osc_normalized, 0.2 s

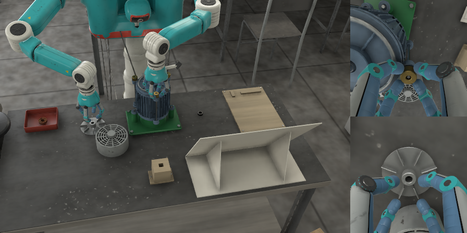R 456 -236 65, 0 0 -100, 36 93 0, 38, tips 0 -25 123, 26 0 123, 0 26 123, -25 0 123. L 539 18 218, -1 0 -100, 53 85 0, 24, tips 0 19 123, 18 0 123, 0 -19 123, -18 0 124. Base. Camera 1606 -150 1118, -71 16 -69, 19 98 4

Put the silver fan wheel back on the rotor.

[0.000, 0.000, 0.000, 0.000, 0.000, 0.000, 0.40, 0.000, 0.000, 0.000, 0.000, 0.000, 0.000, 0.000, 0.000, 0.000, 0.000, 0.000, 0.000, -0.002, 0.003, -0.004, 0.000, 0.000, 0.000, 0.92, 0.000, -0.022, 0.000, -0.024, 0.000, 0.000, 0.000, 0.018, 0.001, 0.023, 0.000, -0.006, 0.000, 0.000, 0.000]
